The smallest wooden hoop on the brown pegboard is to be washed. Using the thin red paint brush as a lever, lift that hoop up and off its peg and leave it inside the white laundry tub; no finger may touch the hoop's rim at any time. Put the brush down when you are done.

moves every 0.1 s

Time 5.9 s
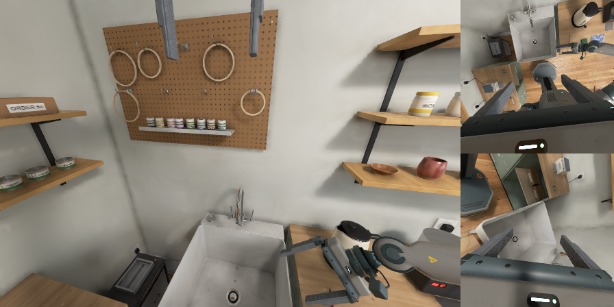C522 R548638324426565519455432557128e654556260 L490488321500600500597500478128e429463279 E513522

R497501506493512507500
R499504512487522513500e502513496
R504509519482532518500e504521493
R513517526477541522500e505525490
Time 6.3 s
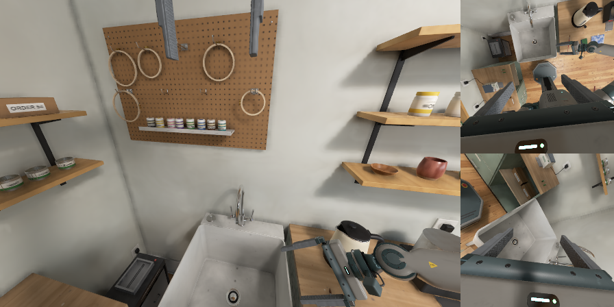C522 R548639328423558527477436573128e655560258 L490489321500600500597500478128e429463279 E513522

R525527530473548523500
R539538530471553523500
R551548525470555521500
R561557516471555518500
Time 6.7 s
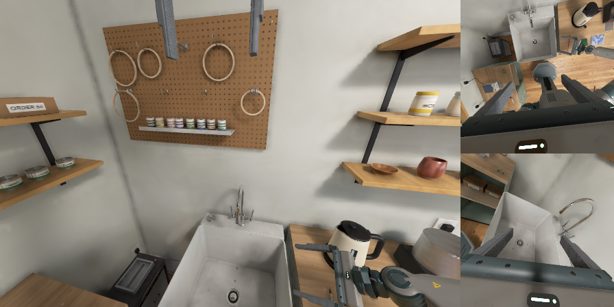C522 R559650338432551552540465585128e657569253 L490488321500600500597500478128e429463279 E513522

R564560506473551514500e504525483
R560557496476544510500e503521485
R550547490481535507500e502516488
R534532490487524504500
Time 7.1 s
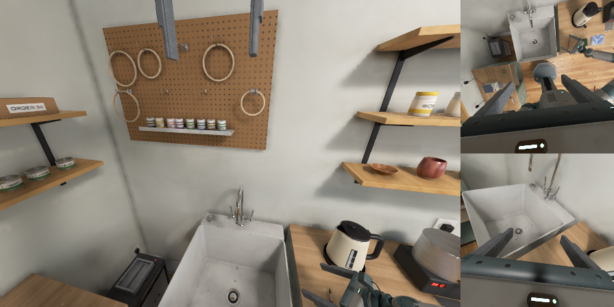C522 R580670339457561566582497557128e658577248 L490489321500600500597500478128e429463279 E513522

R518517493
hold
hold
hold
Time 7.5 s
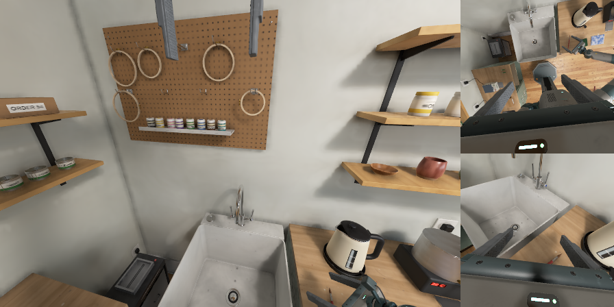C522 R585674337463564567588501547128e658578247 L490488321500600500597500478128e429463279 E513522

hold
R500499498499502500500
R501499496499504500496
R503500492497509499500
R505501488496512499492
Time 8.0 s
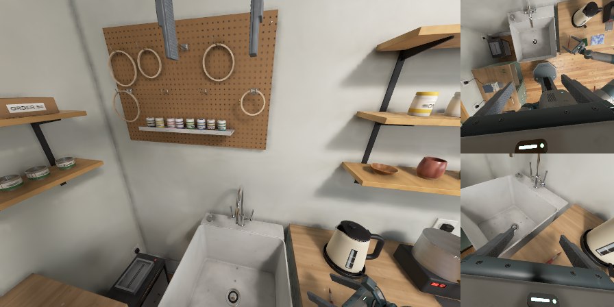C522 R585675336466565568590502544124e658578247 L490488321500600500597500478128e429463279 E513522

R506501484495516499500e499504499
R507502482494519499496e501508495
R508502480494521499500e499511497
R509503480493521499496e498511500
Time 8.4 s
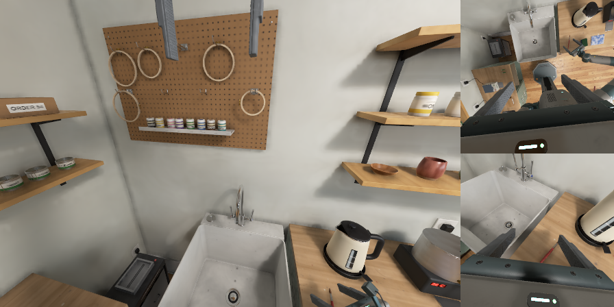C522 R588676331481570569597503524116e658580245 L490488321500600500597500478128e429463279 E513522

R509502480493521499500e497508505
R509503479493521499496e496508508
R508502478493521499500
R508502478493521499496
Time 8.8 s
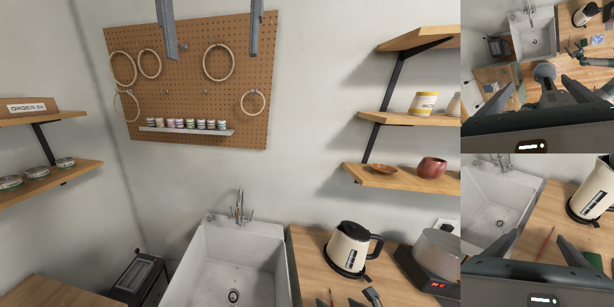C522 R591677324498576566600503499108e658582247 L490488322500600500597500478128e429463279 E513522

R508502478494521499500
R508502478494520499497
R507502479494519499500
R507501482494517499500
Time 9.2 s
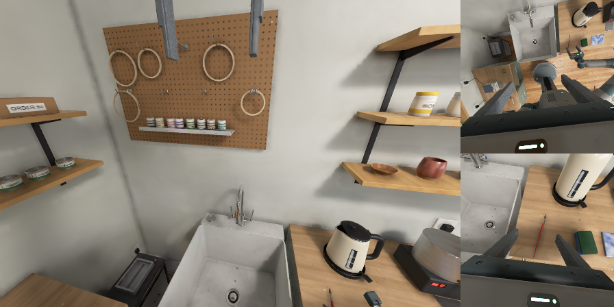C522 R595678317513580558597502475101e656586250 L490488321500600500597500478128e429463279 E513522

R504501486495513499500
R502501491497509500500
R501500495
hold
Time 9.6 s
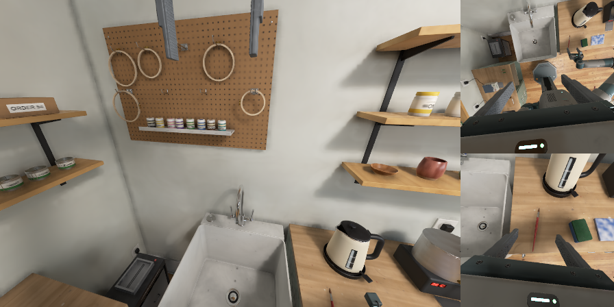C522 R596678313520583553593501463101e655587252 L490489321500600500597500478128e429463279 E513522

hold
hold
R499499499
R499500499500500499497
R499504501
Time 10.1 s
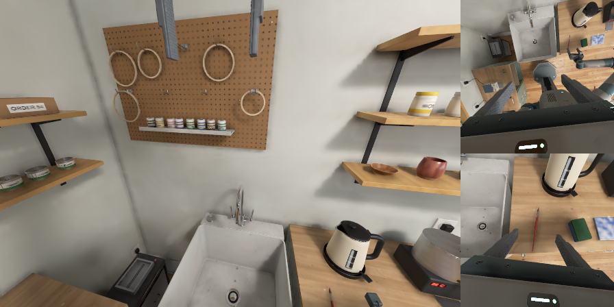C522 R596678313521583552593500463099e655587252 L490488321500600500597500478128e429463279 E513522

R500511504500500500494
R501523508
R502534512500500500494
R502542515e488519515
